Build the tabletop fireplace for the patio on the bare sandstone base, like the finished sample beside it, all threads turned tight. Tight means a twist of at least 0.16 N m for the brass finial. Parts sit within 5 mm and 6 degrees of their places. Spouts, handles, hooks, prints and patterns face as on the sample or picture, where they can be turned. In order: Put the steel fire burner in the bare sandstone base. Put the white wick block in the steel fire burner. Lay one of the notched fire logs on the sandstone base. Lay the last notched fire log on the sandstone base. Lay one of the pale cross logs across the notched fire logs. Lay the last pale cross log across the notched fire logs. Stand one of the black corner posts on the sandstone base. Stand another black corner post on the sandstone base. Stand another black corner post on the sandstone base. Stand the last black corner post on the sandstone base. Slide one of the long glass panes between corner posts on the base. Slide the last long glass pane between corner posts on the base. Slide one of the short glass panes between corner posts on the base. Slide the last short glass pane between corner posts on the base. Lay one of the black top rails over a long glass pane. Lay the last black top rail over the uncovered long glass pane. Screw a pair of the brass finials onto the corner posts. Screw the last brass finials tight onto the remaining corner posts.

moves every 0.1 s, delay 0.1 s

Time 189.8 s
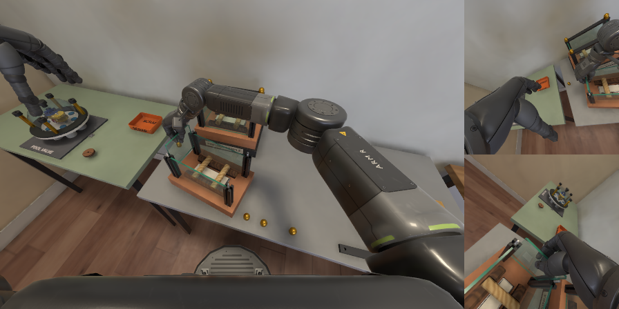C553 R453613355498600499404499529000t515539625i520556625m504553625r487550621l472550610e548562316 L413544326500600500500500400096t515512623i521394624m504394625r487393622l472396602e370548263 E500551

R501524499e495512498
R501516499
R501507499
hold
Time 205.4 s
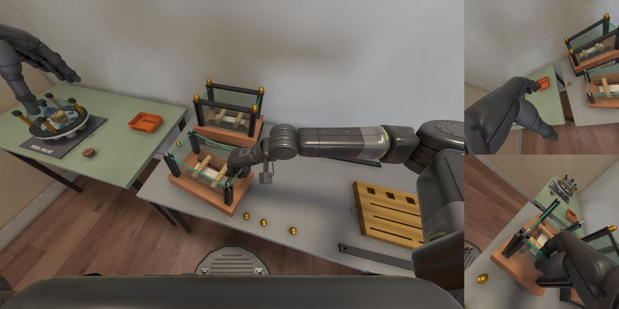C553 R508622324498600500406498533000t516539624i521555626m505553625r488550622l473551609e607561301 L413543326500600500500500400096t515512623i521394624m504394625r487393622l472396602e370548264 E500551

Rt500507498i500494498m500499500r500498499
Rt500501500i500499500m500499500r500499500
Rt500499500i500501500m500501500r500501500l500501500
Rt500499500i500502500m500502500r500502500l500502500
Rt500498499i500502499m500503499r500503500l500503500
R501498500t500497500i500503500m500503500r500503500l500504500
R501497500t499492500i499509499m500509500r500511500l499511500
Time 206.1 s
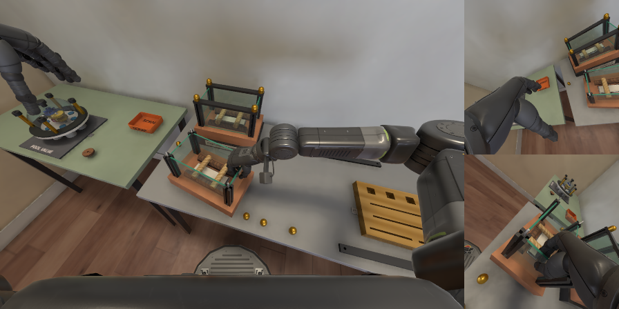C553 R508622324498600500406498533005t516536624i522557626m505555624r488552622l473553609e607560301 L413543326500600500500500400096t515512623i521394624m504394625r487393622l472396602e370548264 E500551

R501494499t499487500i499513500m500514501r500516500l498516500
R501488499t499484500i500516500m500515501r500519500l498519501
R501481499t500482500i500517500m500516501r500519500l499517501e500486501
R501474499t500488500i500511500m500513500r500514500l500515500
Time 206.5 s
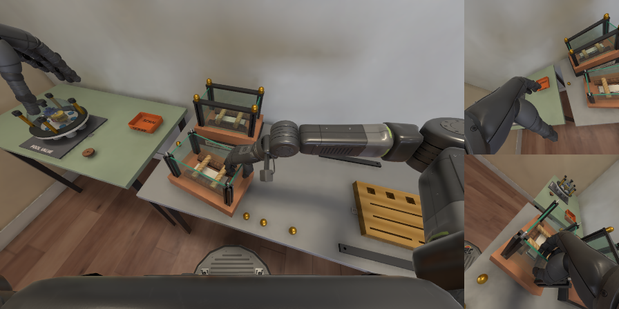C553 R508619324498600500406498533034t515522624i521572626m505570626r488570622l471571610e608559301 L413543326500600500500500400096t515512623i521394624m504394625r487393622l472396602e370548264 E500551

R503469499l502509499
R511471495500495500500
R521478488500489499500
R536490480500484500500
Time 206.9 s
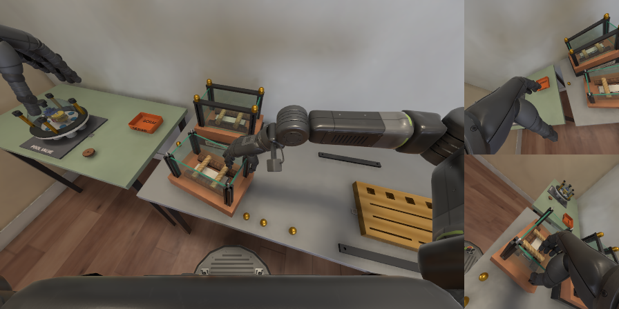C553 R512607322499600500403499526053t515513624i521581626m504581625r488581622l473583609e612552298 L413544326500600500500500400096t515512623i521394624m504394625r487393622l472396602e370548263 E500551

R547501475500481500500
R555511471500480500500
R557516470500479500500
R556519470499479500500
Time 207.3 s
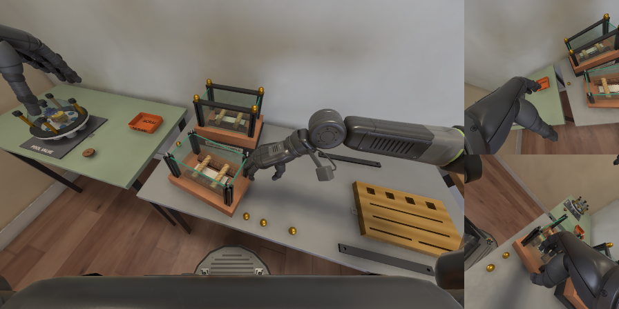C553 R530609312499600501400499502053t515512624i521581626m504581625r488581622l473583609e623553286 L413544326500600500500500400096t515512623i521394624m504394625r487393622l472396602e370548264 E500551

R556521470499479499500e525504454
R556523470500480499500e520501455
R556523470500480499500e517499456
R556523470500479499500e513499459
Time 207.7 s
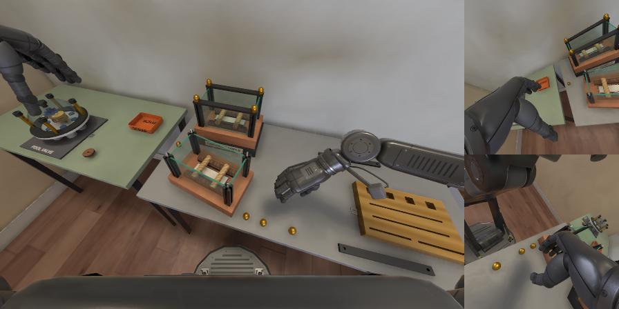C553 R552618300499600501404499473053t515512624i521581626m504581625r488581622l473583609e634556266 L413544326500600500500500400096t515512623i521394624m504394625r487393622l472396602e369548264 E500551

R557523470499478499500e510498463
R557522471499477499500e507497467
R557522471499477499500
R557522471500476499500
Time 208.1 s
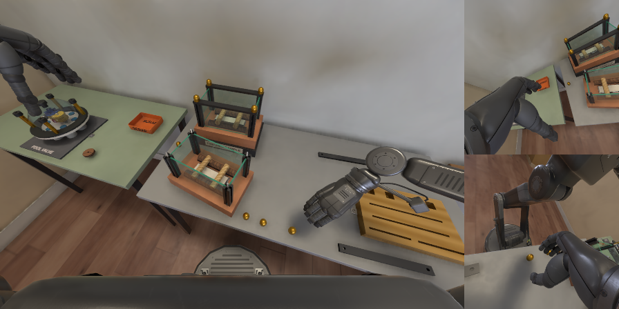C553 R575627288498600500417499445053t515512624i521581626m505581625r488581622l473583609e639555250 L413544326500600500500500400096t515512623i521394624m504394625r487393622l472396602e369548264 E500551

R557523471500476499500
R557522471500475498500
R558522471499474498500
R558522472499473498500
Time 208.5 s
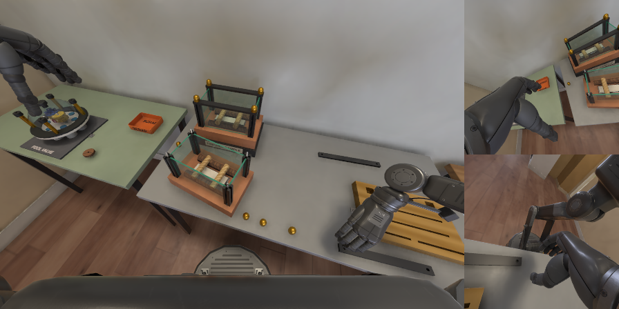C553 R601637275499600501444500417053t515512624i521581626m505581625r488581622l473583609e640552237 L413544326500600500500500400096t515512623i521394624m504394625r487393622l472396602e369548264 E500551

R557522473499474499500
R554522477500476499500
R549521482500480498500
R540520490500485498500
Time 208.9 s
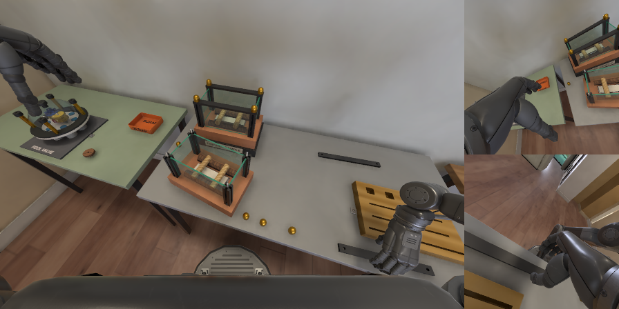C553 R623646265499600500474500403053t515512624i521581626m505581625r488581622l473583609e640550233 L413544326500600500500500400096t515512623i521394624m504394625r487393622l472396602e369548264 E500551

R530516497499490499500
R517510501499494499500
hold
hold
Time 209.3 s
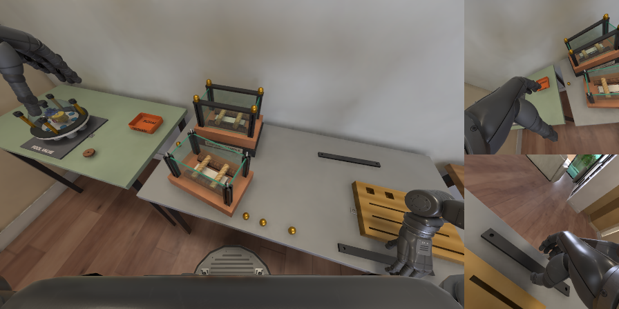C553 R631651264499600500484500401053t515512624i521581626m505581625r488581622l473583609e640551235 L413544326500600500500500400096t515512623i521394624m504394625r487393622l472396602e369548264 E500551

hold
hold
hold
R499500501
R499500502
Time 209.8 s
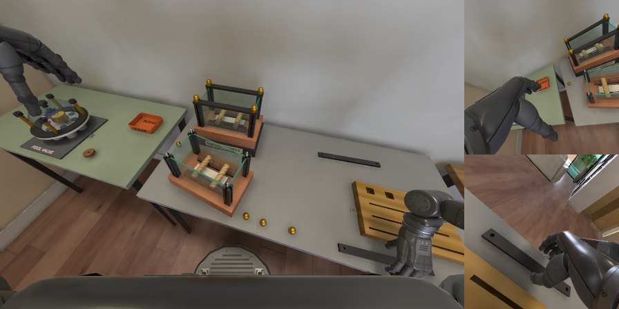C553 R631651264500600500484500401053t515512624i521581626m505581625r488581622l473583609e640551235 L413544326500600500500500400096t515512623i521394624m504394625r487393622l472396602e369548264 E500551

R499500502
hold
hold
R500507501t500503500i500498500m499498500r500498500l500498500
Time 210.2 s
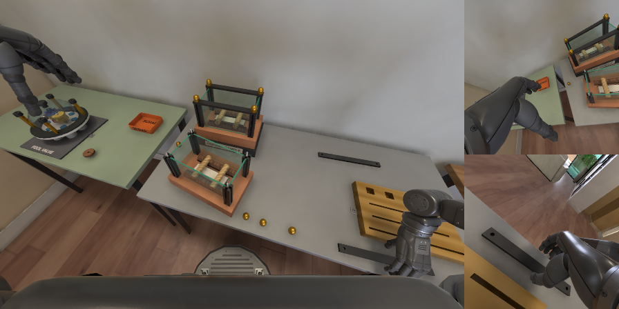C553 R631651264500600500484500401053t515512624i521581626m505581625r488581622l473583609e640551235 L413544326500600500500500400096t515512623i521394624m504394625r487393622l472396602e369548264 E500551

R500515501t500506500i500495500m499495500r500495500l500494500
R500518501i500495500m500495500
R499515500t500505500i500494500m500495500r500495500l500495500
R499509500t500504500i500494500m500495500r500494500l500495500
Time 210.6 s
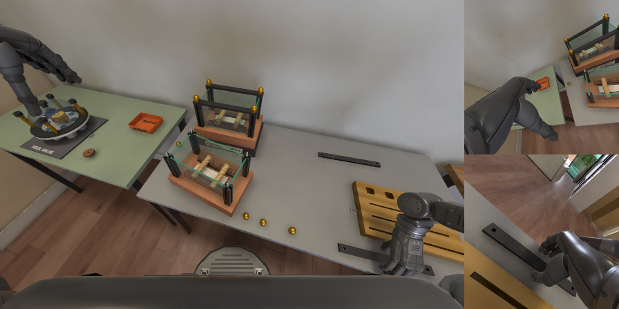C553 R631657264500600499484499401043t515518624i521575626m504576625r488576622l473577609e640554239 L413544326500600500500500400096t515512623i521394624m504394625r487393622l472396602e369548264 E500551

Rt500504500i500494500m500495500l500495500
Rt500504500i500494500m500495500r500494500l500495500
Rt500504500i500493500m500495500r500494500l500495500
Rt500505500i500494500m500495500r500494500l500495500
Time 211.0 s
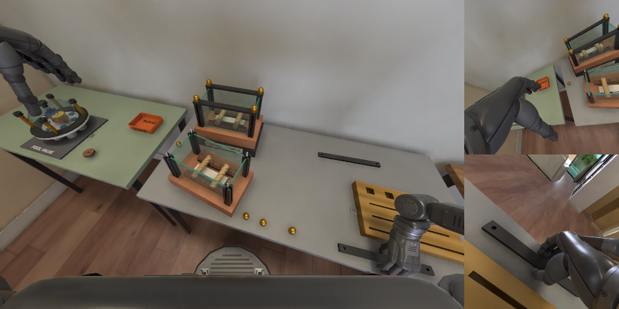C553 R631658264500600500484500401032t515522625i521568626m504570625r488569622l473571609e640554240 L413544326500600500500500400096t515512623i521394624m504394625r487393622l472396602e369548264 E500551

Rt500505500i500493500m500495500r500494500l500495500
Rt500505500i500493500m500495500r500494500l500495500
Rt500501500i500498499m500495500r500494500l500495500
Rm500495500r500494500l500495500
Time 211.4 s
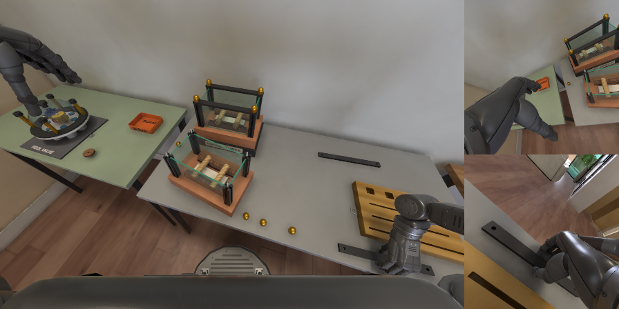C553 R631658264500600499484499401024t515525625i521564626m504564625r488562622l473565609e640554240 L413544326500600500500500400096t515512623i521394624m504394625r487393622l472396602e369548264 E500551

Rm500495500r500494500l500495500
Rt500504500i500498500m500499500r500499499l500496500
Rt500510498i500496499m500500499r500498499l500497500
Rt501516496i500493498m500499498r500498499
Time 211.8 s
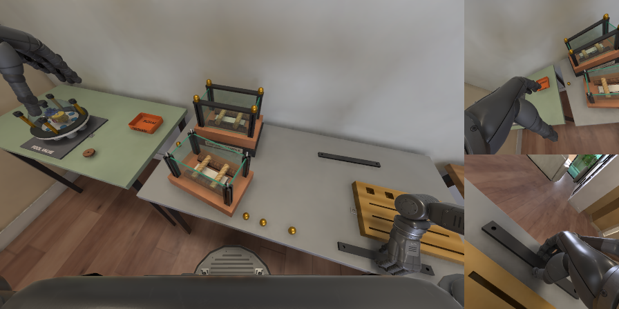C553 R631658264500600500484500401024t515524625i521563626m504561626r487559622l473560609e640554240 L413544326500600500500500400096t515512623i521394624m504394625r487393622l472396602e369548264 E500551

Rt501518495i500492497m500497498r500498499
Rr500497499
R500491501500501500500i499491498
R499475502500504500500
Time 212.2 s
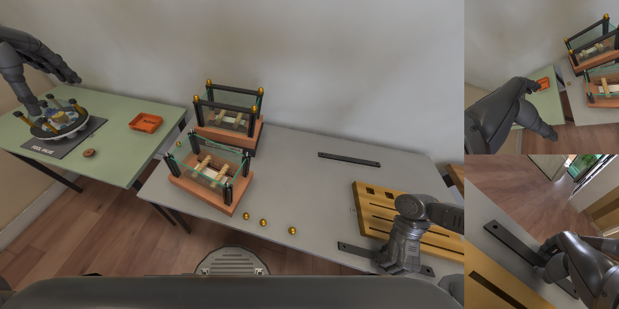C553 R631657264500600500483500401021t516526624i521563625m504562625r487559622l473559609e640554239 L413544326500600500500500400096t515512623i521394624m504394625r487393622l472396602e369548264 E500551

R494464509500510500500t500515496m501496499
R485461520500518499500
R476465528500524499500i500488496m500496499
R471472533500527500500t501506499i500496499m500497500r500499500l500498500
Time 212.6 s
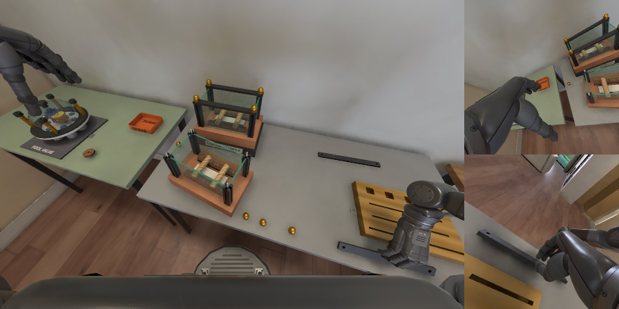C553 R625643271501600500461500408001t516540621i520554623m504558624r487557621l473559609e640551236 L413544326500600500500500400096t515512623i521394624m504394625r487393622l472396602e369548264 E500551

R469478535500527500500m500498500
R474484529500522500500t499494503i500502502m500498501r500496501l500496500
R485492515500512500500t499495503i501501502m500497501l500495500
R496498504t499497503i501500502m500497501r500496500l500496500
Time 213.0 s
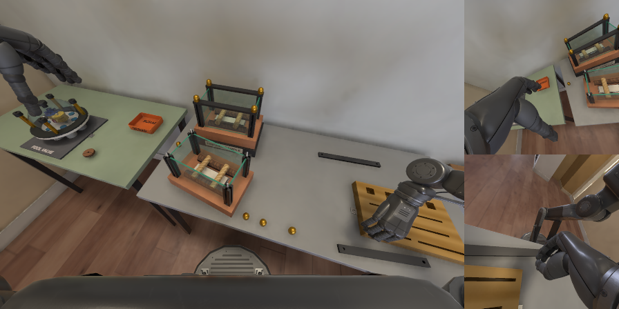C553 R616636282501600500436500423003t515537623i521555625m504556625r487554622l472555609e640552238 L413544326500600500500500400096t515512623i521394624m504394625r487393622l472396602e369548263 E500551

R500500500t500501501i500497500m500496500
R500499500t500500501i500498500m500501500r500503500l500503500
R502501498500497500500t500493500i500509500m500510500r500511500l500510500
R507504495500493500500t500487500i500516500m500516500r500517500l500515500
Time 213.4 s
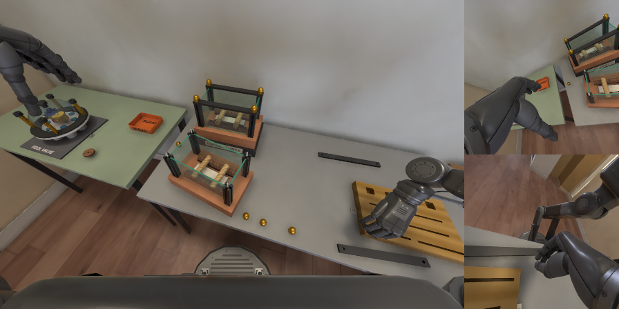C553 R615636282501600500436500423001t515537625i521553625m504554625r487553622l472554609e640552239 L413544326500600500500500400096t515512623i521394624m504394625r487393622l472396602e369548264 E500551

R510506492500490500500t500483500i500518500m500515500r500518500l500519500
R510506491500489500500t500482500i500519500m500516500r500518500l498519500
R510507490500488500500t500486500i500514500m500514500r500514500l500516500
R510507490500488500500
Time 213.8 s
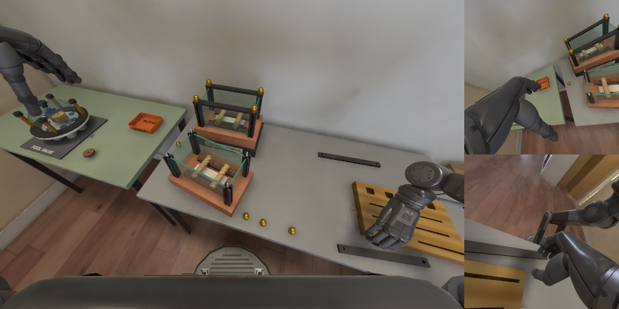C553 R620639278500600500449500414046t515516625i521578625m504576625r487578622l471579609e640552238 L413544326500600500500500400096t515512623i521394624m504394625r487393622l472396602e369548264 E500551

R510507490500489500500
R511507490500489500500
R511507489500489500500
R511506489500489500500
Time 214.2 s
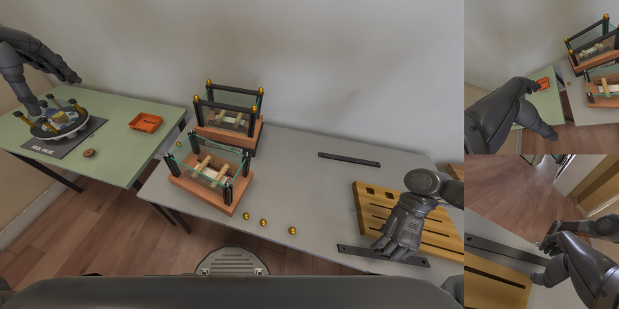C553 R624642274500600500464500407053t515513625i521581625m504581625r487581622l472583609e640552237 L413544326500600500500500400096t515512623i521394624m504394625r487393622l472396602e369548264 E500551

R511507489500489500500
R511507490499489500500
R509508491500490500500
R507510493500490500500
